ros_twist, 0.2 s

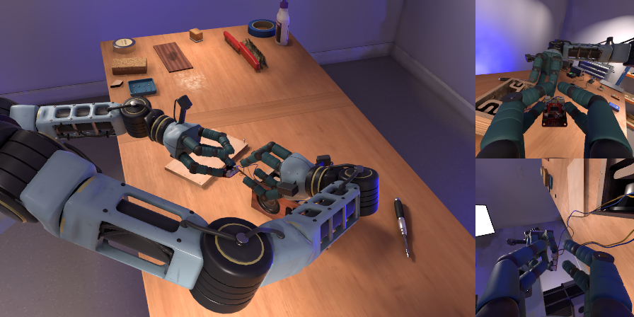R 440 -381 171, 14 95 -27, -13 -26 -96, 23, tips 19 -19 131, 19 20 131, -19 19 131, -19 -19 131. L 421 -325 184, -8 -99 -7, -97 6 23, 4, tips 19 11 129, 19 -9 129, -19 -23 132, -19 22 132. Camera -202 -676 779, 68 35 -64, 47 -88 2

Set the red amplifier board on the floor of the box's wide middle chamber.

right_twist: {linear: {x: 0.004, y: 0.026, z: -0.012}, angular: {x: 0.01, y: 0.26, z: -0.09}}
right_gripper: {position: 0.023}
right_thumb: {thumb_x: 0.000, thumb_y: 0.000, thumb_z: 0.000}
right_index: {index_x: 0.000, index_y: 0.000, index_z: 0.000}
right_middle: {middle_x: 0.000, middle_y: 0.000, middle_z: 0.000}
right_ring: {ring_x: 0.000, ring_y: 0.000, ring_z: 0.000}
left_twist: {linear: {x: 0.000, y: 0.000, z: 0.000}, angular: {x: 0.00, y: 0.00, z: 0.00}}
left_gripper: {position: 0.004}
left_thumb: {thumb_x: 0.000, thumb_y: 0.000, thumb_z: 0.000}
left_index: {index_x: 0.000, index_y: 0.000, index_z: 0.000}
left_middle: {middle_x: 0.000, middle_y: 0.000, middle_z: 0.000}
left_ring: {ring_x: 0.000, ring_y: 0.000, ring_z: 0.000}
